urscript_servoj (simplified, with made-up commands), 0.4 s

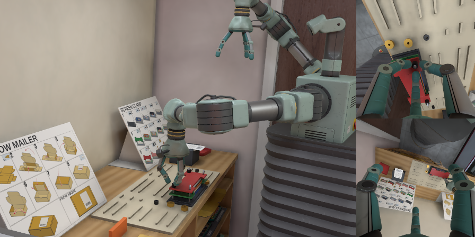R joints 132 9 -81 77 -107 144 112, 382 2 512, 0 0 -100, 0 100 0, 142, tips 0 -82 147, 71 41 147, -71 41 147. L joints 87 70 -97 113 -125 97 42, 414 385 87, 0 0 -100, 88 47 0, 21, tips 0 18 146, 16 -10 146, -16 -9 146. Torso joints 408. Base. Camera -282 1517 577, 51 -84 -20, -85 -53 6
right: servoj([2.3094, 0.1583, -1.4171, 1.3488, -1.8699, 2.5177, 1.9599])
right: rq_move(0)
right: set_thumb([0.000, -0.082, 0.147])
right: set_index([0.071, 0.041, 0.147])
right: set_middle([-0.071, 0.041, 0.147])
left: servoj([1.5180, 1.2304, -1.6955, 1.9800, -2.1732, 1.6975, 0.7260])
left: rq_move(218)
left: set_thumb([0.000, 0.018, 0.146])
left: set_index([0.016, -0.010, 0.146])
left: set_middle([-0.016, -0.009, 0.146])
set_torso([0.408])
set_base([0.000, 0.000, 0.0000])

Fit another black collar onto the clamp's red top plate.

right: servoj([2.3093, 0.1568, -1.4182, 1.3465, -1.8701, 2.5176, 1.9587])
left: servoj([1.5010, 1.2304, -1.6983, 1.8226, -2.1494, 1.6624, 0.5852])
left: rq_move(216)
set_base([0.000, 0.000, -0.0001])
